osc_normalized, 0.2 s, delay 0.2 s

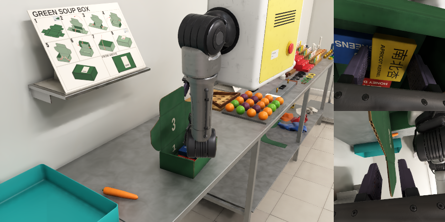R 381 -174 264, -13 75 -64, -99 -17 0, 30. L 260 -100 39, 0 0 -100, -98 -18 0, 65. Base. Camera -441 942 763, 60 -70 -39, -76 -65 0

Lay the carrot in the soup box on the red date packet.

[0.000, 0.000, 0.000, 0.000, 0.000, 0.000, 0.37, 0.005, 0.157, 0.185, 0.013, -0.003, -0.112, -0.32, 0.000, 0.000, 0.000]
